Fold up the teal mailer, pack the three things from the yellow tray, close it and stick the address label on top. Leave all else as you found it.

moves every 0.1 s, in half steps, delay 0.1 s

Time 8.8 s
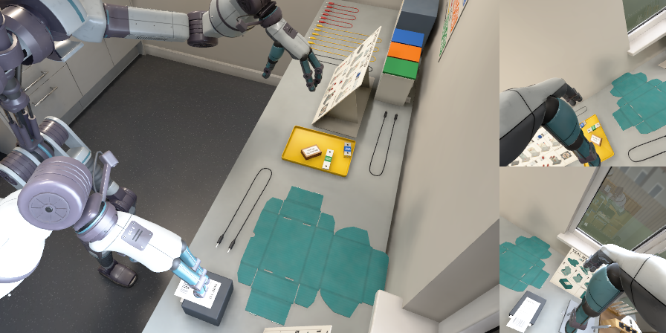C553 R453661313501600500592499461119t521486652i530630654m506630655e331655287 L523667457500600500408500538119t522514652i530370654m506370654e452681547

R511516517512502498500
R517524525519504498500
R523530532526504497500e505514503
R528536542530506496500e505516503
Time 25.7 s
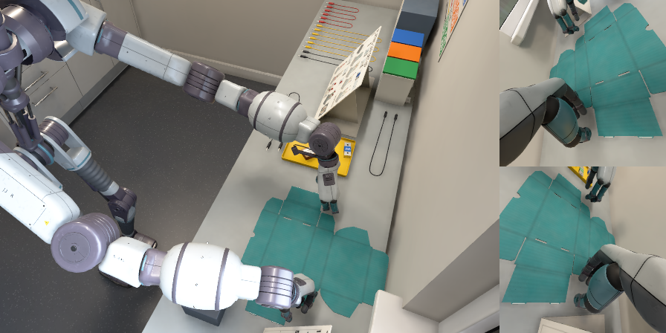C553 R522763321500595467572523565030t522533653i530583654m506583654e398689342 L560764416523594524492477597030t521468653i529417654m506416654e456693487

R500506500 L500506500
R500516500 L500514500
R500528500 L500524500
R500532500 L501528502498502501500
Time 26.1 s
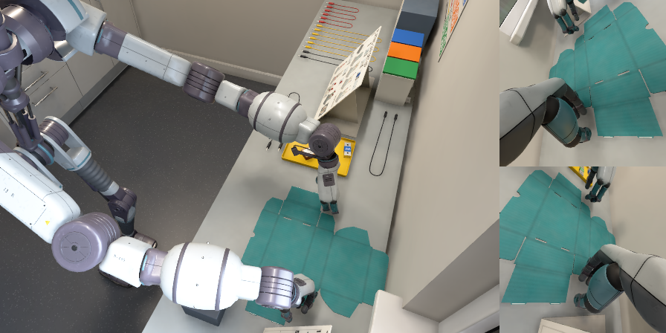C553 R522764321500595467572523565030t522533653i530583654m506583654e399689342 L560765416523594524492477597030t521468653i529417654m506416654e455693486

R498528504 L498524501
R495516509 L493514498
R495510522 L489510509
R497510541501500502500 L493508533i501497501
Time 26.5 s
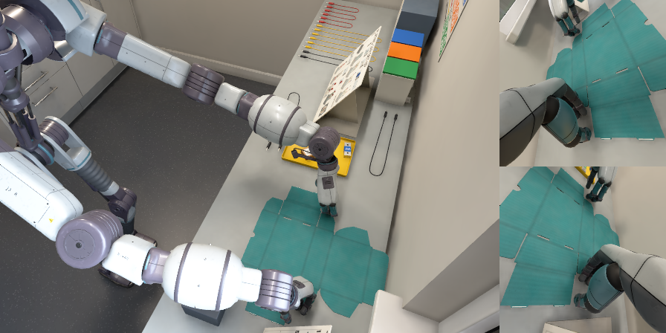C553 R522769322500595468572522565030t522533653i529582654m506583654e399690344 L560769416523595523493478597029t521468653i529419654m506416654e455693485

R501508556 L499506557
R503506562i501505502 L504508566500500503500i501497501
R503506564501502502500i501506502 L505508567
R502506563502502503500i501507502 L504508566502498503500
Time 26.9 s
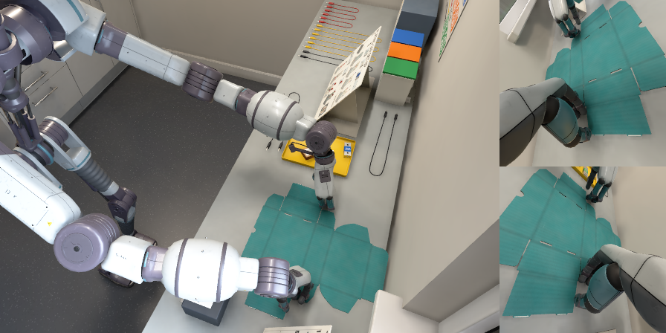C553 R522769331500595468572522565028t522533653i529579653m506583654e397694344 L559768424522595523494478597030t521468653i530417654m506416654e454697493

R493506559i501508502 L495508561502498503500
R480506552504500505500 L482508555502500506500
R463508543504502505500i501508502 L468508546502500506500
R448508534505502506500i501508501 L452506539502500509500
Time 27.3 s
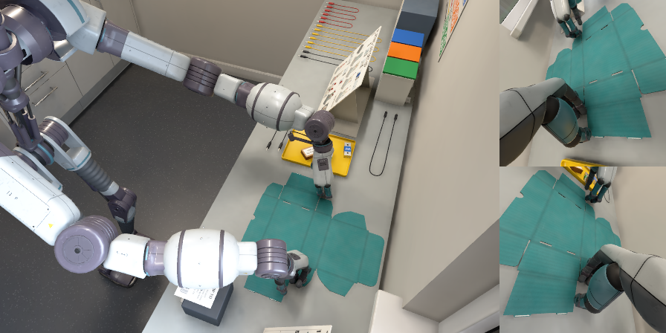C553 R520769343498595470573522565029t522533653i530581654m506583654e394698345 L558768435520595522493479597031t521468653i530416655m506416654e453700504

R437508527506502508500 L441506532502498509500
R432508524507502509500i501506501 L438506529502498509500i500499500
R432508524507502509500 L438506529502498509500
R432508524506502508500 L438506529502500512500
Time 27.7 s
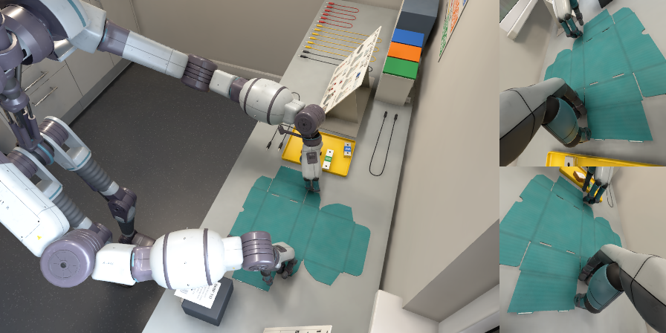C553 R509769349495596473573522565031t522533653i530586655m506583654e384705338 L547769441515596523493478597031t521468653i530417655m506416654e448706517

R432508524506502508500i501502500 L437504527502500512500i501499501
R430508525506502508500 L437504527500498510500i501499501
R430508525507504509500i500501500 L437506527500498510500
R433508525507504509500i500500501 L436506528500498510500
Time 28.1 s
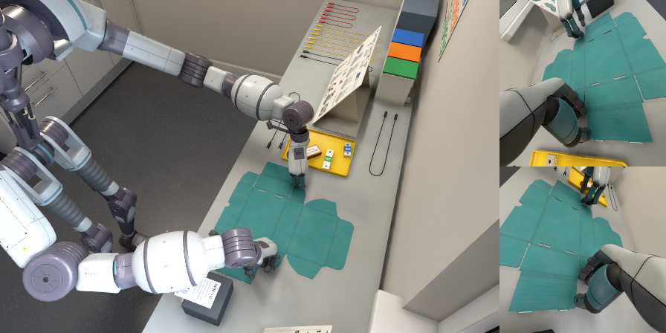C553 R496769354491597478573521565032t522533653i530587655m506583654e373711333 L534769446510597523494478597031t521468653i530417655m506416654e442710527

R434506527507502509500i500499501 L440506530500500510500
R438508529505502509500i500499500 L444506532500500510500i500499500
R444508532505502509500i500499500 L449506536500500510500
R452506536505502506500 L454506539500498510500
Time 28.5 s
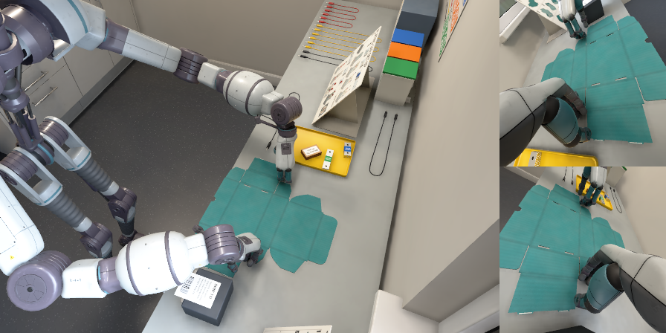C553 R483769360487598483574522564031t522533653i530584655m506583654e364715329 L522769452504597522495478597030t521468653i530417655m506416654e436712538

R464506532505502506500 L468506536
R481506521i500501500 L481506521502500506500
hold
hold
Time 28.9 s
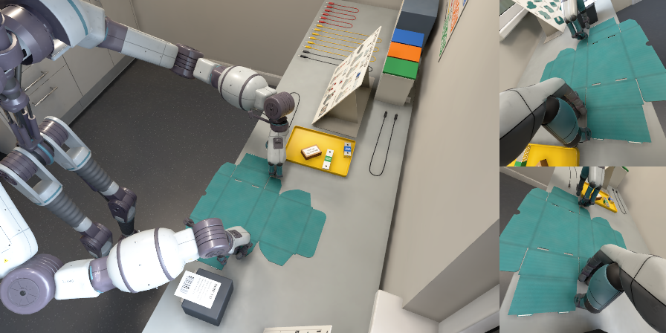C553 R475769366484598485574522564030t522533653i530583655m506583654e359717329 L515770458500598522495478597030t521468653i530417655m506416654e433713545

Li499499500
R497502500t500499500i500503500m500501500 L499502498500500500500t500502500i499497500m500498500
R492480506498498497500t500495500i500507500m500505500 L497480487498504501500t500505500i499492500m500495500
R484456518495494491500t500492500i500511500m500508500 L493454469496510501500t500508500i500487500m500492500
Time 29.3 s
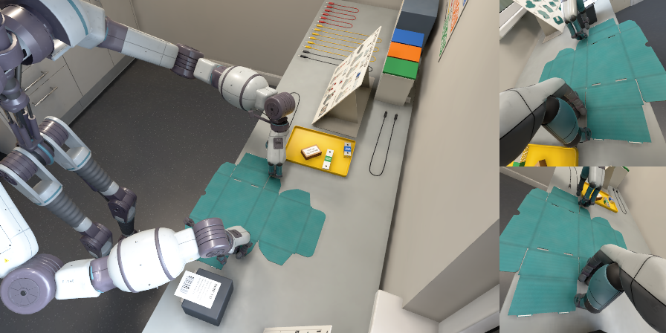C553 R475769366483597486574522564030t522533653i530583655m506583655e359717329 L515770458499597522495478597031t521468653i530417654m506416654e433713544

R466458540491488482500t500491500i500510500m500508500 L483454437493518501500t500510500i500488500m500490500
R448484562488484476500i500504500 L470480411488524502500t500510500i501492500m500490500
R437508578488482472500t500497500 L462502395487528503500
R438508580488480469500 L465502392485530504500i500499500
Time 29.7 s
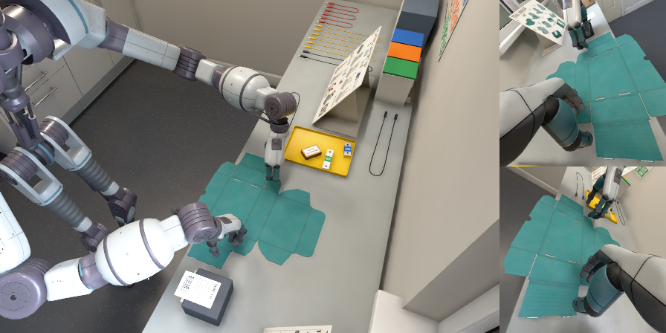C553 R470763373495598479571518568049t522523653i530594655m506592655e352719326 L512763447501598517506483598055t521479653i530403655m506405654e435713539

R440508581486480470500 L465502392485530504500
R440508579486480470500 L463506393485530504500
R440508579486480470500 L464506398487528503500
R439508577488480469500 L468506405487526503500
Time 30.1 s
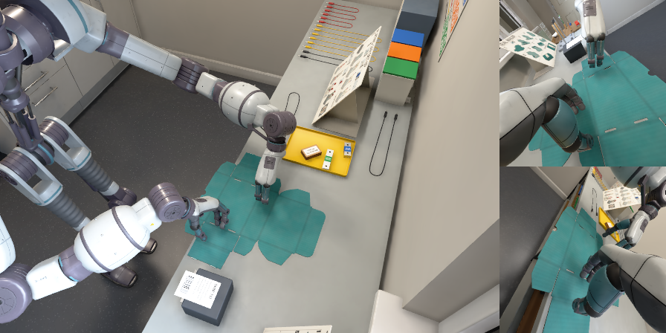C553 R457764391522593470564510577050t522523653i530594655m506593655e335726326 L504764422501600506530494595060t521482653i530402654m506402654e438717521

R440510579488480469500 L478520433491518502500
R442510577486480470500 L488534463494510502500
R444508578485480468500 L496544488497504500500
R446508579487480467500 L498546497
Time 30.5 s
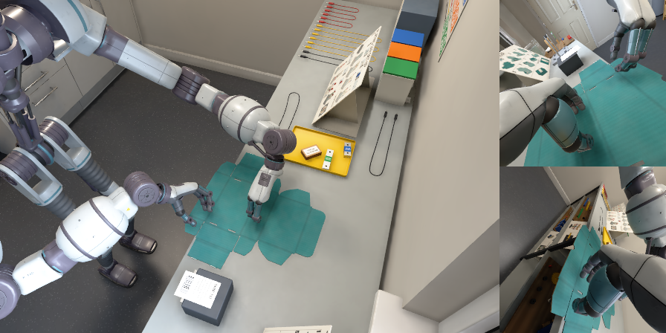C553 R448765404543584466555505583050t522523653i530594655m506593655e326731329 L500767410500600501540499592060t521482653i530402654m506401654e438718513

R449514577488480469500 L500532503
R455526575488482472500
R470550575489488473500
R489568573491492476500
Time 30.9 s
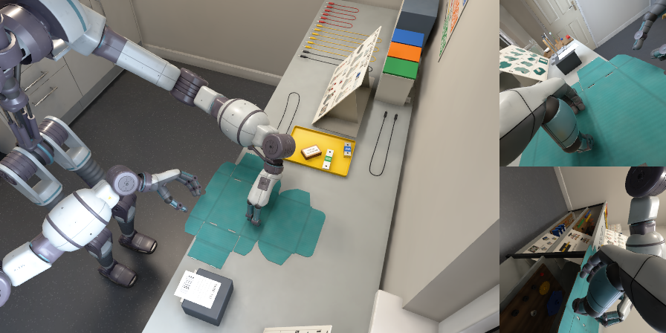C553 R438767419564569466545502589050t522523653i530594655m506593655e314737335 L500770409501600500541500591060t521483653i529402654m506402654e438719512

R511582555493496482500
R531582532496498488500 Li501499501
R545554505499498493500 L500524503
R553512486 Lt501499501
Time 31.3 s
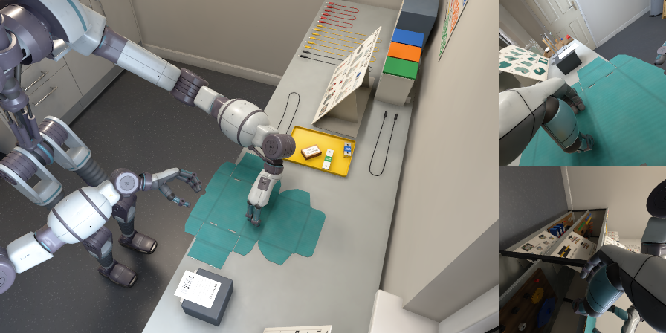C553 R438782431574558466542501591050t522523653i530594655m506593655e307745349 L500770409500600500541500591060t521483653i529402654m506401654e438719512

R542466479
R524440486
R514424492500500503500
R515416493
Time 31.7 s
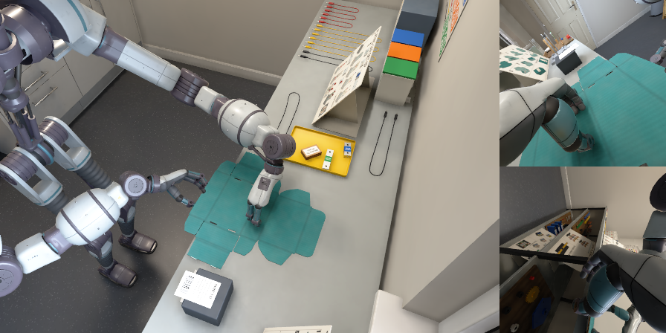C553 R446776429575557467541500591050t522523653i530594655m506593655e314743346 L500770409500600500541499591060t522482653i530402655m506401654e438719512

R521414491503500507500e556478468 Lt500499500i501499500
R528414488506500511500m499500500e569472465
R537414483507502515500
R543418481508502519500 Li501499500
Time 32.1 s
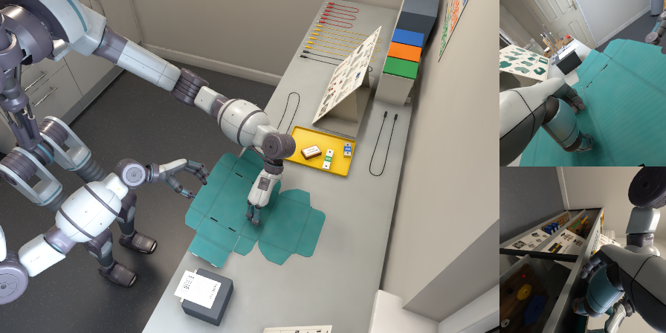C553 R448762428572561467541501591050t522522653i530594655m506593655e323740341 L500770409501600500540499591060t521482653i530402655m506401654e438719512

R551422477509500521500
R557424475510500522500
R560432473510502522500
R558440474510502522500
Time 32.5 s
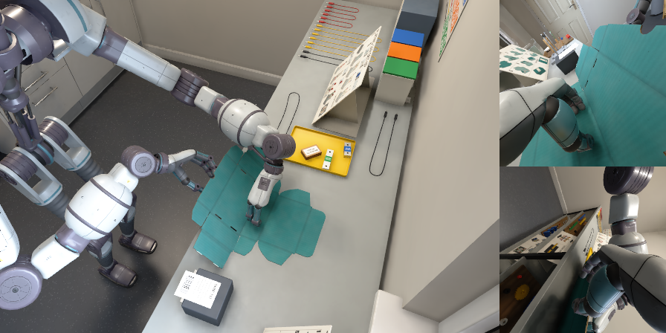C553 R456746424564571471540501591051t522522653i530594655m506593655e340732335 L500770409501600501540499591060t522482653i530402654m506401654e438719512

R512474496509500518500
R453510522507500512500
R407522541506502511500 Li500499501
R407502541505502509500 Lt499499500
